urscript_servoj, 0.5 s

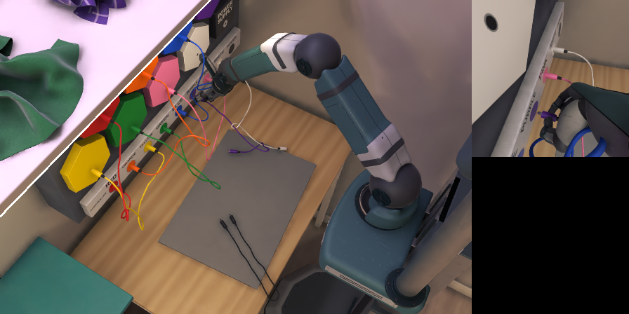R joints 14 46 92 17 101, 696 -133 300, 57 46 -68, -9 -79 -61, 1, tips 18 35 107, 19 57 108, 7 45 63. Torso joints 836. Base. Camera 95 682 1493, 27 -48 -83, -86 -51 1
servoj([0.2529, 0.8098, 1.6102, 0.2969, 1.7585])
rq_move(253)
set_thumb([0.018, 0.035, 0.107])
set_index([0.019, 0.057, 0.108])
set_middle([0.007, 0.045, 0.063])
set_torso([0.836])
set_base([0.000, 0.000, 0.0000])

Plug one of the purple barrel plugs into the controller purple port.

servoj([0.2522, 0.8146, 1.5968, 0.3058, 1.7589])
rq_move(255)
set_thumb([0.020, 0.055, 0.094])
set_index([0.022, 0.039, 0.096])
set_base([0.000, 0.000, -0.0002])
